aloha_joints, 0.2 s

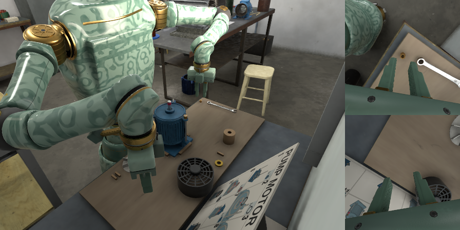R joints 75 45 -54 90 126 -139 41, 538 -302 153, -1 0 -100, -76 65 1, 39. L joints 89 59 -101 137 101 -97 40, 338 221 58, 0 0 -100, 93 36 0, 23. Torso joints 283. Base. Camera 802 -494 553, -54 60 -58, 77 64 -5
[1.550, 1.032, -1.756, 2.388, 1.760, -1.687, 0.701, 0.21, 1.317, 0.792, -0.937, 1.579, 2.201, -2.419, 0.710, 0.35, 0.283, 0.000, 0.000, 0.000]

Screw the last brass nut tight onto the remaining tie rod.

[1.525, 1.047, -1.762, 2.383, 1.725, -1.669, 0.708, 0.21, 1.318, 0.792, -0.938, 1.580, 2.201, -2.419, 0.711, 0.35, 0.283, 0.000, 0.000, 0.000]
